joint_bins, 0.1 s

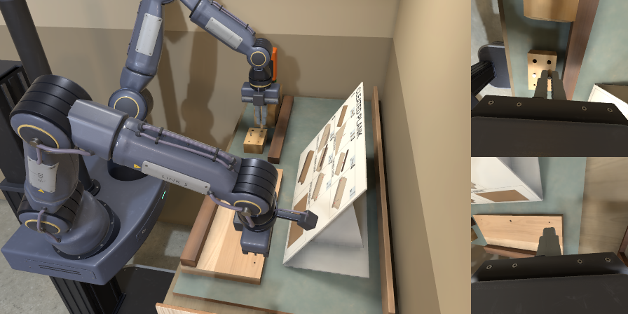R joints -7 29 -10 83 3 67 -3, 516 -191 166, 0 31 -95, 0 -95 -31, 0. L joints 14 18 -3 105 -23 53 87, 413 350 98, 0 0 -100, 100 0 0, 6. Torso joints 522. Base. Camera 617 -713 798, -21 76 -61, 97 23 -6

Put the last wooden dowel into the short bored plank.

128 128 128 128 128 128 128 3 118 130 130 129 126 129 141 0 128 128 128 128
